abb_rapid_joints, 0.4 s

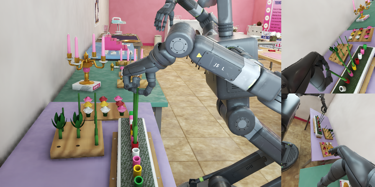R joints 37 110 14 110 145 -89 -27, 289 -328 397, 0 0 -100, 50 86 0, 96, tips 15 -12 123, 21 106 124, 4 106 125, -13 107 122, -28 104 102. L joints 128 98 -93 100 111 -73 -17, 417 473 256, 11 -16 -98, -91 39 -16, 0, tips 18 -35 106, 19 -53 108, 7 -45 65, -10 -42 57, -22 -41 52. Torso joints 181. Base. Camera 385 1259 501, 2 -96 -29, -100 -3 3
T_ROB_R: MoveAbsJ [37.4,110.1,14.5,109.6,145.1,-88.9,-27.0], vmax, fine, tool0;
T_ROB_R: g_MoveTo 96.0;
T_ROB_R: Set_thumb [14.9,-12.0,123.1];
T_ROB_R: Set_index [21.1,105.6,124.2];
T_ROB_R: Set_middle [4.0,106.3,125.3];
T_ROB_R: Set_ring [-12.5,106.7,121.6];
T_ROB_R: Set_little [-28.2,104.3,102.2];
T_ROB_L: MoveAbsJ [127.6,98.0,-92.7,100.3,111.1,-73.4,-17.4], vmax, fine, tool0;
T_ROB_L: g_MoveTo 0.0;
T_ROB_L: Set_thumb [17.8,-35.2,105.7];
T_ROB_L: Set_index [19.0,-52.9,107.7];
T_ROB_L: Set_middle [6.7,-44.6,64.6];
T_ROB_L: Set_ring [-9.7,-42.0,57.2];
T_ROB_L: Set_little [-21.7,-41.0,52.2];
Set_torso [181.2];
Set_base [0.0,0.0,0.0];

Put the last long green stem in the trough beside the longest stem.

T_ROB_R: MoveAbsJ [37.5,110.3,14.7,109.4,145.3,-89.0,-27.0], vmax, fine, tool0;
T_ROB_L: MoveAbsJ [128.9,98.3,-95.1,100.7,110.9,-72.6,-17.5], vmax, fine, tool0;
T_ROB_L: g_MoveTo 0.3;
T_ROB_L: Set_thumb [18.3,-38.7,104.1];
T_ROB_L: Set_index [20.0,-49.5,106.1];
T_ROB_L: Set_middle [6.6,-44.7,64.6];
T_ROB_L: Set_ring [-9.7,-42.1,56.9];
T_ROB_L: Set_little [-21.3,-40.7,52.5];
Set_torso [179.7];
Set_base [0.0,0.1,0.0];
